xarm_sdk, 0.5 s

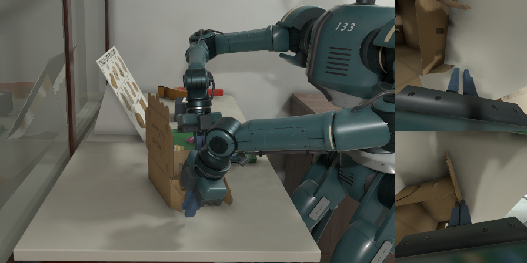R 417 -66 59, 0 31 -95, -100 -3 0, 0. L 522 146 35, 17 -42 -89, -3 90 -43, 10. Base. Camera 803 953 471, -33 -90 -29, -94 33 4
right.set_servo_cartesian([417.0, -66.4, 59.1, -179.7, 18.1, -88.1])
right.set_gripper_position(3)
left.set_servo_cartesian([521.9, 146.4, 35.4, -154.1, 7.8, -174.2])
left.set_gripper_position(79)
base.move(0.0, 0.0, 0.0)

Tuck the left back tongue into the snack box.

right.set_servo_cartesian([417.1, -66.2, 58.6, -179.8, 18.3, -88.2])
right.set_gripper_position(0)
left.set_servo_cartesian([516.6, 119.7, 34.4, -154.2, 7.9, -174.2])
